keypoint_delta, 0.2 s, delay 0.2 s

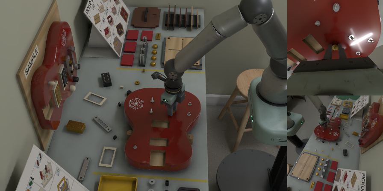R 94 1133 1052, 0 100 0, 56 0 83, 19. Base. Camera 1207, -1 70 71, 100 2 0

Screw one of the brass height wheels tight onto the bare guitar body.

R500501500502500531498500469
